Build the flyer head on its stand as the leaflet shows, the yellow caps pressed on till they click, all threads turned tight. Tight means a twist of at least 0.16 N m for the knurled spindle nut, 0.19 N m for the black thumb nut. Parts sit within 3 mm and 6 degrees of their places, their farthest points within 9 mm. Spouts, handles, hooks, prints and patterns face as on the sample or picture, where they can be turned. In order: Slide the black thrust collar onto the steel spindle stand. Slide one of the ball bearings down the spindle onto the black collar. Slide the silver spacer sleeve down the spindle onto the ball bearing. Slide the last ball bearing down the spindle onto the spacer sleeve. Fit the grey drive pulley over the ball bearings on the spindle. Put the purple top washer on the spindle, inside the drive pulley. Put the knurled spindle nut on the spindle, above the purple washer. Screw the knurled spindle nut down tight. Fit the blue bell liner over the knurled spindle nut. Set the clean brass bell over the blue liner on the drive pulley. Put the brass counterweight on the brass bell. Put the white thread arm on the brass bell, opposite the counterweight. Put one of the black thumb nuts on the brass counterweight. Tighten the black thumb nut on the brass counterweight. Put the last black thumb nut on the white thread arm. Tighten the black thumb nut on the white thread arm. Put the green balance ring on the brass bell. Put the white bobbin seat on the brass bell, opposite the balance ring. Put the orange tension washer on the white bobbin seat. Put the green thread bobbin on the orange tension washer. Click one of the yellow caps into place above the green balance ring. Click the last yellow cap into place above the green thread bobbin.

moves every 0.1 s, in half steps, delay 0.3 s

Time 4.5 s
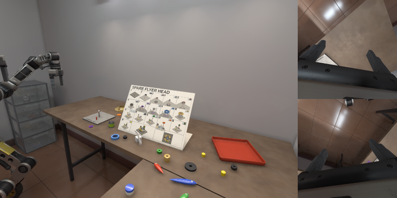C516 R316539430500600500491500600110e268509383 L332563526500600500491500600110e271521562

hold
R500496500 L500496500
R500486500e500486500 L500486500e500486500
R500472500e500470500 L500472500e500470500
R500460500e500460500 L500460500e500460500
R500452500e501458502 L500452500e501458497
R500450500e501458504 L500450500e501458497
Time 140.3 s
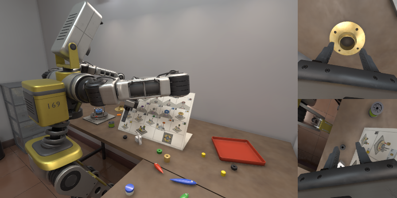C516 R470591441466594500498500600044e526531380 L444602555500600500400500500068e377529535

R581512422
R581512422500500500500
R581512422
R581510422497502499500
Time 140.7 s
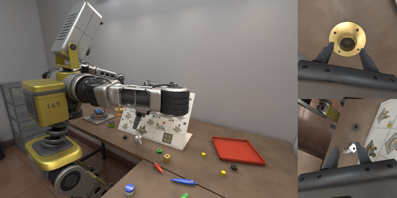C516 R487593424466594500499500600044e516538353 L444603555500600500400500500068e377529535

R581510422
R581512420e454516458
R577514423e464512470
R572518431e477508482
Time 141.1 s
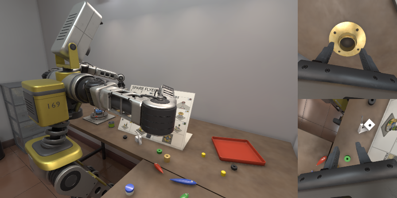C516 R504595407466594500500500600044e503541338 L444603555500600500400500500068e377529535

R556524447499502498500
R530528471
R511526490
R504514499
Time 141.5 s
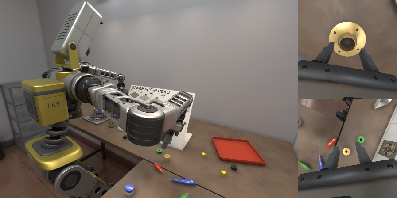C516 R519599393466594501501500600044e497544332 L444603555500600500400500500068e377529535

hold
hold
L501510502
L501520502
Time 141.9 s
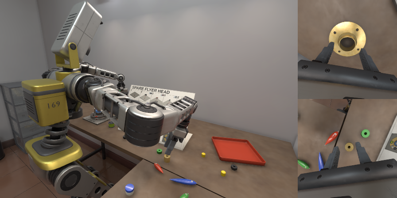C516 R520602391466594500501500600044e497543332 L444603555500600500400500500068e377529535

L501532502
L500540500
L500534500
L500522500
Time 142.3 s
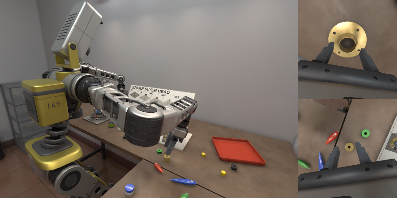C516 R520602391466594500501500600044e497543332 L444607556500600500400500500068e378531535

L500510500
hold
hold
L500500500500500500460
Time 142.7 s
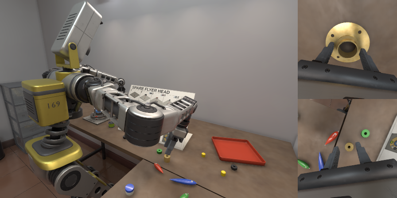C516 R520602391466594500501500600044e497543332 L444612556500600500400500500068e378534535

L500500500500500500460
L500500500500500500460
L500500500500500500490
L500500500500500500490
L500500500500500500490
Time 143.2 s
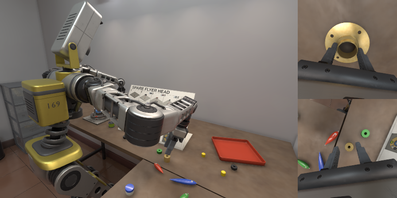C516 R520602391466594500501500600044e497543332 L444612556500600500400500500053e378534535

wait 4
L500488500
L497472499
L492446488500502500500e483464499
L483428474500504500500
L468426454500506500500
L454434438500510500500
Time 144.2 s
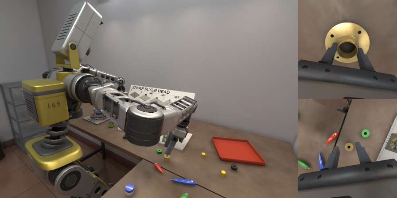C516 R520602391466594500501500600044e497543332 L443607554500600500400500501053e377530535

L447440429500512500500
L448440427500510500500
L448440429498510501500
L449442431498510501500e444474485
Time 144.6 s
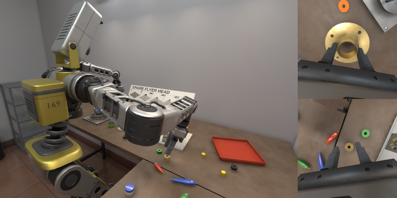C516 R520602391466594500501500600044e497543332 L433593542500600500400500508053e363522534

L452446434500510500500e448474484
L457454443500508500500e457482485
L469466460498506501500
L481478475
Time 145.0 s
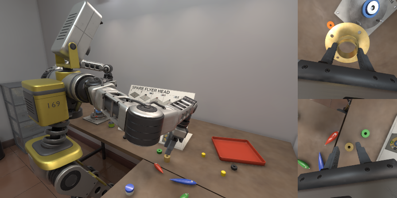C516 R520602391466594500501500600044e497543332 L422581527500600500401500515053e351516531

hold
L499494496
hold
hold
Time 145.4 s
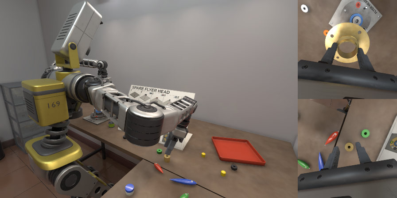C516 R520602391466594500501500600044e497543332 L418576521500600500402500518053e346515530

L497500492
L492504484
L485508467
L478514455
L476518449
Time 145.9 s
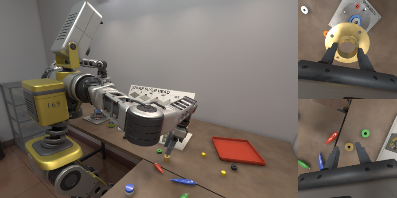C516 R520602391466594500501500600044e497543332 L417576519500600500402500518053e346515530

L477520451
L482524466
L489528480e503504501
L497528491e505502503
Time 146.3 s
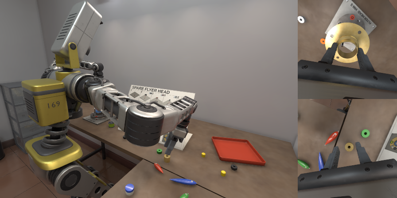C516 R520602391466594500501500600044e497543332 L412581509500600500402500518053e343517529

L499524496
L500520500
L500516500
L500516500
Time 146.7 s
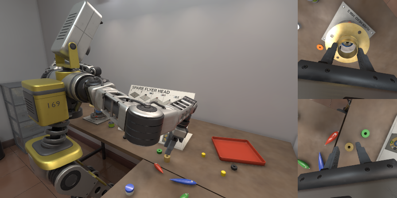C516 R520602391466594500501500600044e497543332 L411587506500600500402500518053e344518530

L500518500
L499520498
L500520500
L500520500
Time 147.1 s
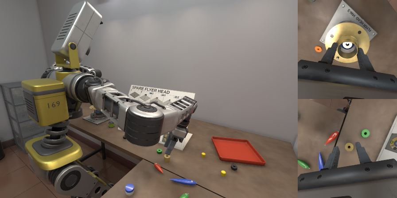C516 R520602391466594500501500600044e497543332 L411592506500600500402500518053e345520531

L500520500
L500520500
L500520500
L500520500
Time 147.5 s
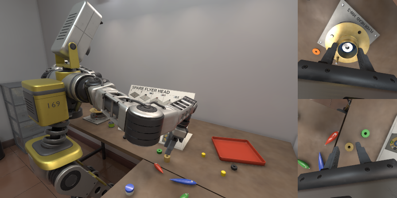C516 R520602391466594500501500600044e497543332 L411597506500600500402500518053e346523532

L499520498
L500518500
L500514500e509500501
L500506500
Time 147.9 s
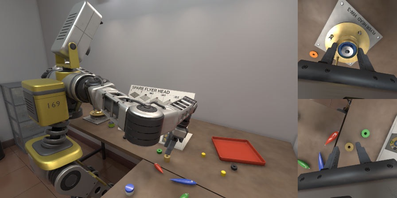C516 R520602391466594500501500600044e497543332 L411602506500600500402500518053e347525532

hold
hold
hold
L500498500
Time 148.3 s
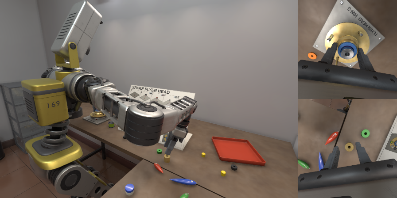C516 R520602391466594500501500600044e497543332 L411604506500600500402500518053e348525533

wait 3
R500510500 L500500500500500500510
R499522503 L500498500500500500505
R499536503 L500492500
R499542503 L500478500
R501534502 L497454503
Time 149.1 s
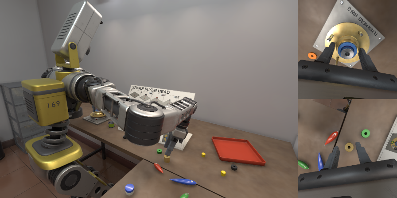C516 R520605392466594500501500600044e498543333 L411603506500600500402500518057e348525533

R500522500500500500460 L488434515
R500510500500500500460 L469444540
R500502500500500500471 L450464565
R500502500 L440480579
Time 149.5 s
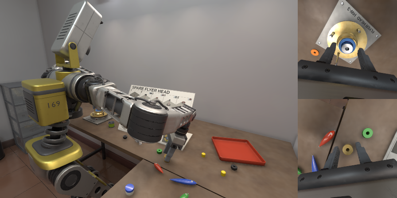C516 R520612392466594500501500600030e499542334 L410594507500600500402500518058e343522531

L437488582
L436490585
R500500500 L436490585
R500488500 L436492585
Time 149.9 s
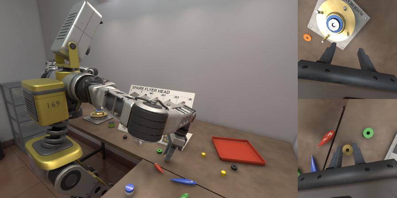C516 R520612392466594500501500600027e499542334 L397588523501600499402501518058e325528523

R497472503 L436492585
R482454523 L435492583
R466444543 L435492583
R450452565 L438490584
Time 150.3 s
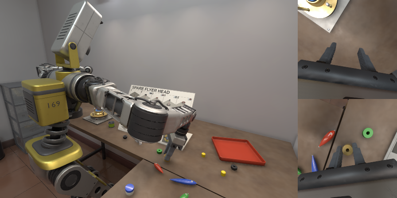C516 R520609392466594500501500600027e499542334 L383586542501600499402501518058e316534516

R438466580501502502500 L437490582
R434474586 L443492576
R432476586500502500500 L451494567
R430474587500502500500 L465494548
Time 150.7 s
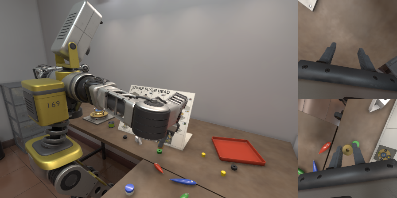C516 R509599405466594500502501600027e504541338 L369584560501600499402501518058e313535514

R430474587501502502500 L479496530e505490503
R433474588 L490498514
R433474588503502501500e548470598
R432476586502504499500e540468607
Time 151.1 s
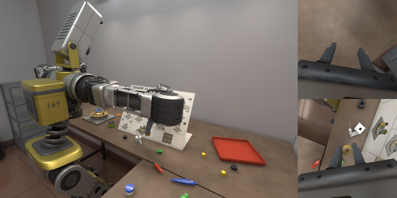C516 R494594424466594500503501600027e516537352 L361583571500600499402500518058e315534516

R432476586e532466614
R428480586501502502500e521470624
R425482584501502502500e510468623
R423486583
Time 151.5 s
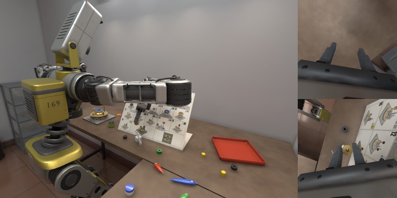C516 R479589443467594501504501600027e525530376 L361583571500600500402500518058e315534516

R423490583
R420494582503502501500
R417496579e465484615
R416500577502502499500e454484613
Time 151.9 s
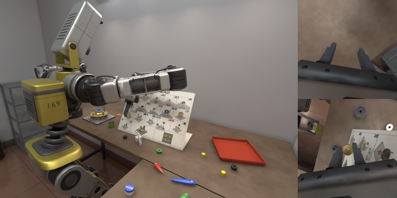C516 R462586461466594500505501600027e525525404 L361583571500600500402500518058e315534516

R416502575e445490607
R414504576501502502500e440498598
R414504576
R414502576503502501500
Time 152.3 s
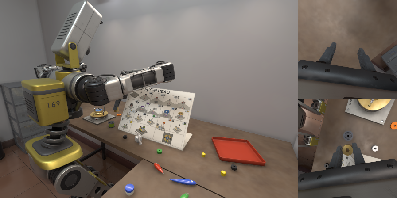C516 R443586477467594501506501600027e515522429 L361583571500600500402500518058e315534516

R414502576
R416504577502502499500
R416504577
R421504571
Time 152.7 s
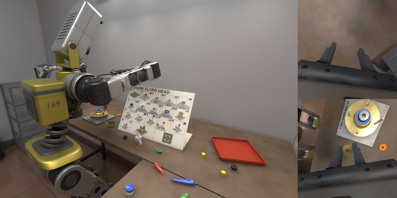C516 R424587493466594501507501600027e499523448 L361583571500600500402500518058e315534516

R430502562503502501500
R450500546
R470500531
R489500516
